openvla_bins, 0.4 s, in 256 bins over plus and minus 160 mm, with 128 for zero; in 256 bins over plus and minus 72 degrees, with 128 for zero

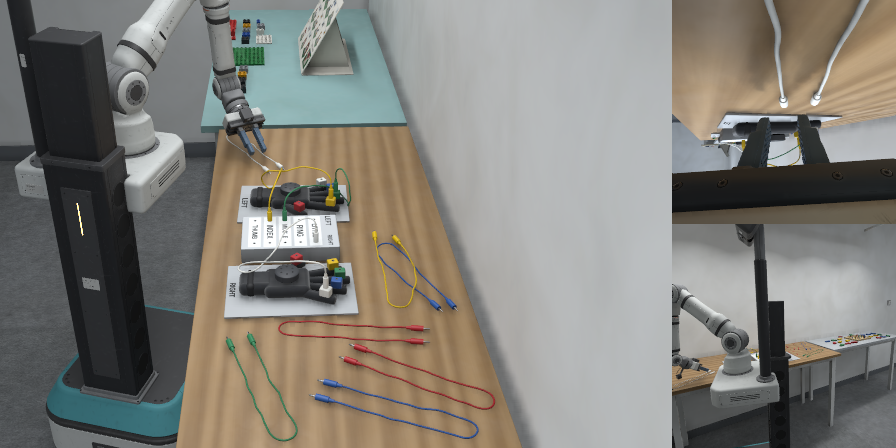R -225 -214 2329, 43 85 -31, 85 -26 46, 28. Base. Camera 1051, 1 -86 -51

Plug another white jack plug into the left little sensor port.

141 151 118 128 128 128 64 128 128 128
